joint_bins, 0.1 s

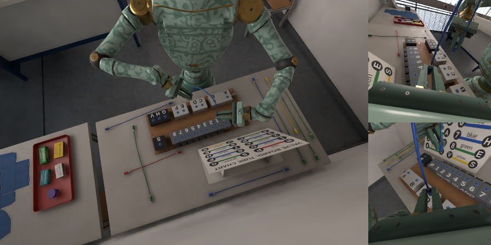R joints 73 47 -89 130 -132 42 1, 379 -8 981, 19 77 -61, 97 -24 0, 12. L joints 46 48 -44 92 142 -78 129, 482 147 986, -2 -92 -40, -100 2 0, 12. Torso joints 341. Base. Camera 806 62 1801, -32 -10 -94, -9 99 -7

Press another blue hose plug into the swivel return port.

128 128 128 128 128 128 128 0 128 128 128 128 128 128 128 0 128 124 137 127
